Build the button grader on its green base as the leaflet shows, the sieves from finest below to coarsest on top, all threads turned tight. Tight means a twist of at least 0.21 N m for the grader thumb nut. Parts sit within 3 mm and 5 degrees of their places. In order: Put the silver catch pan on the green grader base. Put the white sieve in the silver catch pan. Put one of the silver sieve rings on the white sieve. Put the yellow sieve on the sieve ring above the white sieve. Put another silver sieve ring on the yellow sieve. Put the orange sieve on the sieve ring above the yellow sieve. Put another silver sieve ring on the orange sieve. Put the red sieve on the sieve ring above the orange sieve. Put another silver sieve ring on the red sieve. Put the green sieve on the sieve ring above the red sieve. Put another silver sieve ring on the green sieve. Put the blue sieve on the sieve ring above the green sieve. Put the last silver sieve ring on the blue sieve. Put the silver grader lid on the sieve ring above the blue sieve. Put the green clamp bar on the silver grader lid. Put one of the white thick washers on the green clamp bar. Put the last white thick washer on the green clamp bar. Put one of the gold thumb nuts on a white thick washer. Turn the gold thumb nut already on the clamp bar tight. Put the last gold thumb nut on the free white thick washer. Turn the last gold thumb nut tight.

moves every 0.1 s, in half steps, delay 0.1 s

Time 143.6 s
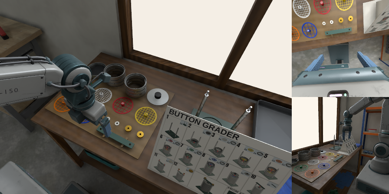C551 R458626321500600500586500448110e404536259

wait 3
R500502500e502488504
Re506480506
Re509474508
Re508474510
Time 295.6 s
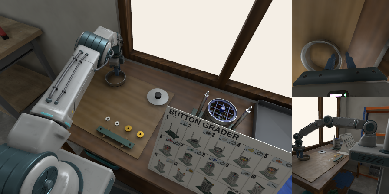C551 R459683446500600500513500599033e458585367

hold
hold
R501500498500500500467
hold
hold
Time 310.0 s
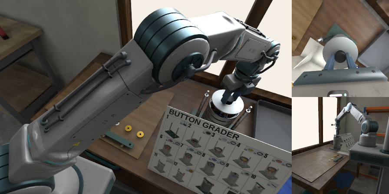C551 R580630353500600500595500530035e510542310

hold
R498508499
R498518499
R498526499
R498528499
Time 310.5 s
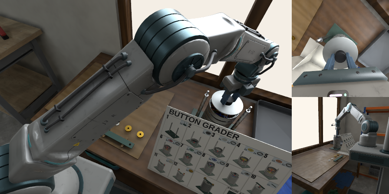C551 R580632353500600500595500530035e510542310

R498524499
R498518499
R500508500
hold
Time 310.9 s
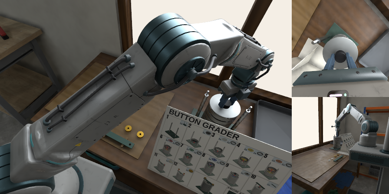C551 R580637353500600500595500530035e511544310

hold
R500502500500500500519
hold
hold
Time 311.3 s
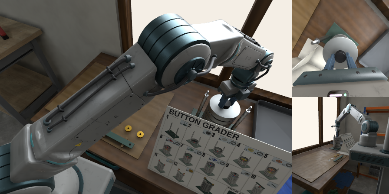C551 R580637353500600500595500530036e511544310

hold
R498492499
R497478501
R487458499500496500500
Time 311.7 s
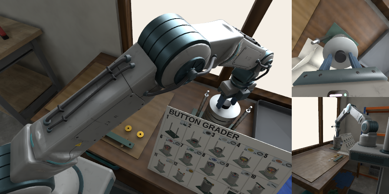C551 R580637352500600500595500530054e511544310

R469438497498492499500
R441428492496488500500
R416430491496484500500
R401438488494482499500
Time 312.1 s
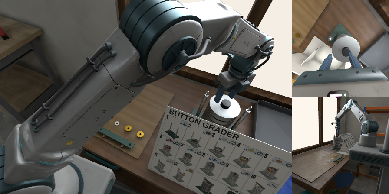C551 R572625351501600498593500536054e505535308

R395442487494480499500
R392452487494478499500
R388464487494478499500
R385482488492478497500
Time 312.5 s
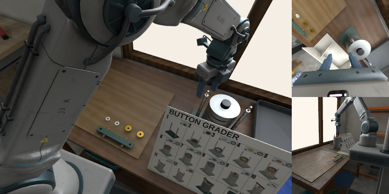C551 R551614348503600495587500549054e489518303

R384502487493478496500
R386522486495478497497
R391536486495478497497
R394548488494478499497
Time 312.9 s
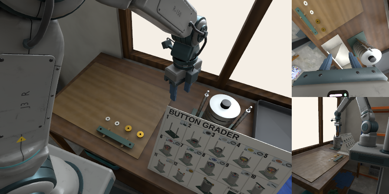C551 R527615345507599492578499562051e474508299

R398560491495480497500
R403568489495482497500
R409572488495482497500
R412574490495482497500
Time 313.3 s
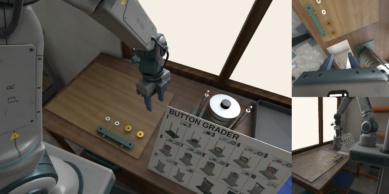C551 R507628343511599489569500573051e466506300

R411576492498482496500
R409578491498482496500
R409576491498482496500
R412576490495482497500
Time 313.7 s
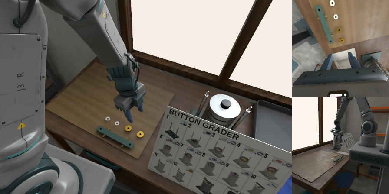C551 R489644341516598489559500581051e463508308

R412578490496484495500
R416578491498484496500
R425576491498486496500
R447566495499490497500
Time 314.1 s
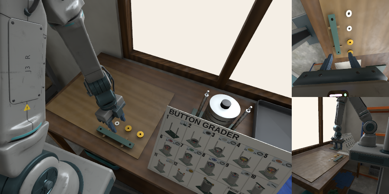C551 R472659338520597489549500587051e453515327

R471550498499494497500
R489528498
R498512499
hold
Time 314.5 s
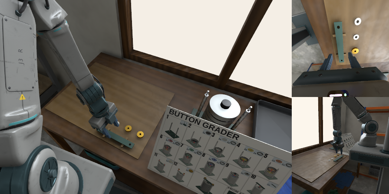C551 R466668338522597489546500589051e437525341

hold
hold
R500512500
R500526500
R502548501
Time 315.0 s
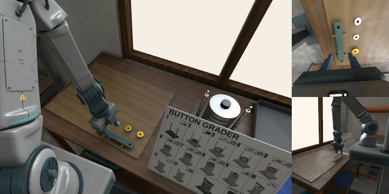C551 R466669338521597489546500589051e436526342

R502560501
R502556501
R500538500
R502518501
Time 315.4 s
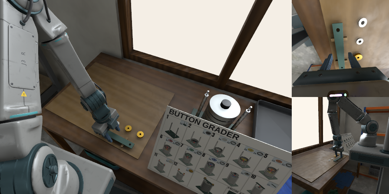C551 R466680338521597488546500589051e427540353

hold
R500500500
hold
hold
R500500500500500500460
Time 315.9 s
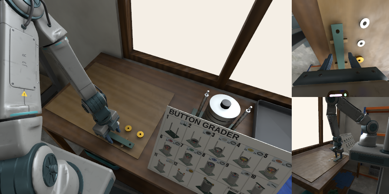C551 R466682338521597489546500589051e425543354

R500500500500500500460
R500500500500500500460
R500500500500500500490
R500494500500500500490
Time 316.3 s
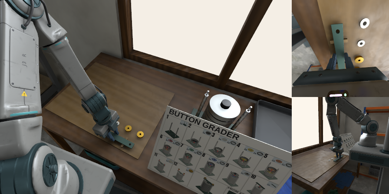C551 R466682338521597489546500589025e425543354

R500482500500500500490
R500456500
R498428499
R498404499
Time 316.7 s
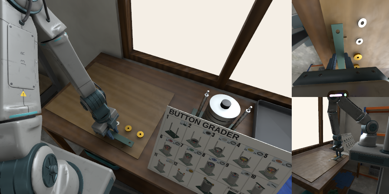C551 R466676338522597489546500589025e428538351

R501392498
R503384499
R503382499499500502500
R500380500
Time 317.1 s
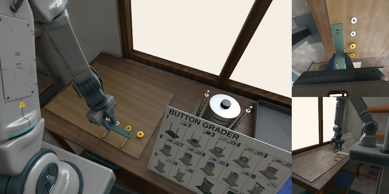C551 R467654338522597489546499589025e446514328

R497382501
R506384501
R521388504
R547402503
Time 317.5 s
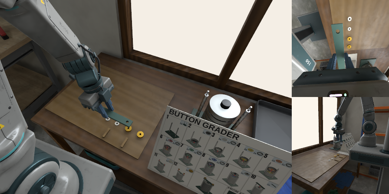C551 R468630338522597489546500589025e447501299

R577426505
R601452508
R614476510
R618490507
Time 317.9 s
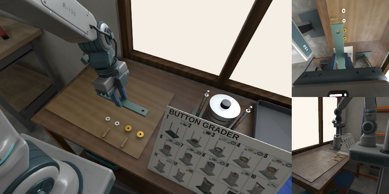C551 R483617339521597489546501589025e444499288

R618494507
R620494508
R620496508
R618498507
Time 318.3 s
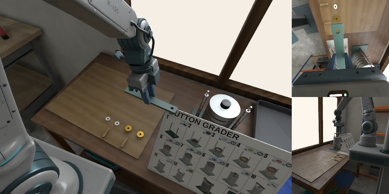C551 R507615341521597489546501589025e453501294

R618498507
R618500507
R618502507
R618504507
